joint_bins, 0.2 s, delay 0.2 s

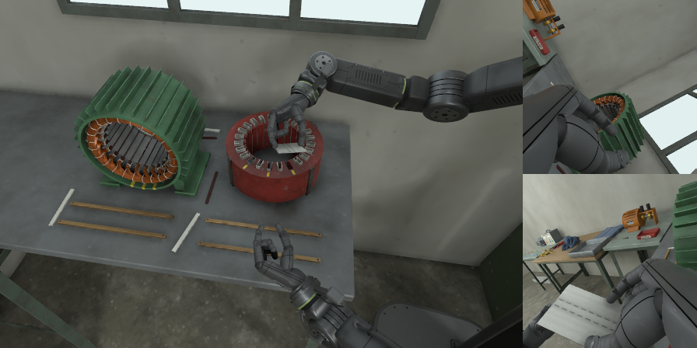R joints 42 20 -19 63 92 -71 3, 601 -99 250, -33 84 -43, 93 38 1, 27, tips 13 11 104, 12 65 105, 5 37 58, -8 35 51, -18 34 47. L joints 22 24 -46 69 35 35 102, 587 83 190, 35 -87 36, -93 -38 -1, 10, tips 13 -23 104, 13 -55 105, 5 -37 62, -8 -34 56, -18 -33 51. Torso joints 845. Base. Camera 504 424 742, 19 -64 -75, -96 -28 0

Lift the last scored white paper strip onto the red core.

125 130 129 134 128 128 130 40 128 128 128 128 128 128 128 128 128 128 128 128 128 128 128 125 129 130 133 128 126 125 31 128 128 128 128 128 128 128 128 128 128 128 128 128 128 128 128 130 129 128
